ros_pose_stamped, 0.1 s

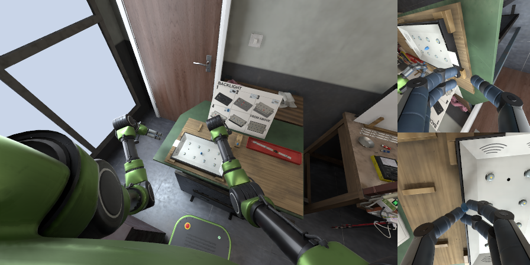R 615 70 925, -3 0 -100, -100 9 3, 0, tips 0 -8 144, 12 13 147, -12 0 143. L 512 406 958, 29 -63 -72, 33 77 -54, 22, tips 0 20 145, 12 -19 147, -12 -19 147. Base. Camera 104 23 1710, 55 17 -82, 29 -96 0
right_pose: {position: {x: 0.6146, y: 0.0704, z: 0.9245}, orientation: {x: 0.675, y: -0.738, z: -0.012, w: 0.011}}
right_gripper: {position: 0.0000}
right_thumb: {thumb_x: 0.0000, thumb_y: -0.0083, thumb_z: 0.1444}
right_index: {index_x: 0.0115, index_y: 0.0126, index_z: 0.1474}
right_middle: {middle_x: -0.0115, middle_y: 0.0004, middle_z: 0.1433}
left_pose: {position: {x: 0.5124, y: 0.4057, z: 0.9576}, orientation: {x: 0.112, y: 0.920, z: -0.319, w: 0.198}}
left_gripper: {position: 0.0220}
left_thumb: {thumb_x: 0.0000, thumb_y: 0.0201, thumb_z: 0.1452}
left_index: {index_x: 0.0115, index_y: -0.0192, index_z: 0.1465}
left_middle: {middle_x: -0.0115, middle_y: -0.0187, middle_z: 0.1468}
base: {forward: 0.0000, left: 0.0000, turn_left: 0.000}

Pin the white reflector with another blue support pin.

right_pose: {position: {x: 0.5812, y: 0.1321, z: 0.9246}, orientation: {x: 0.675, y: -0.738, z: -0.020, w: 0.017}}
right_thumb: {thumb_x: 0.0000, thumb_y: 0.0034, thumb_z: 0.1394}
right_index: {index_x: 0.0115, index_y: -0.0044, index_z: 0.1403}
right_middle: {middle_x: -0.0115, middle_y: -0.0022, middle_z: 0.1423}
left_pose: {position: {x: 0.5123, y: 0.4057, z: 0.9577}, orientation: {x: 0.112, y: 0.920, z: -0.319, w: 0.198}}
left_gripper: {position: 0.0216}
left_thumb: {thumb_x: 0.0000, thumb_y: 0.0198, thumb_z: 0.1451}
left_index: {index_x: 0.0115, index_y: -0.0193, index_z: 0.1465}
left_middle: {middle_x: -0.0115, middle_y: -0.0186, middle_z: 0.1468}
base: {forward: -0.0002, left: 0.0000, turn_left: 0.000}
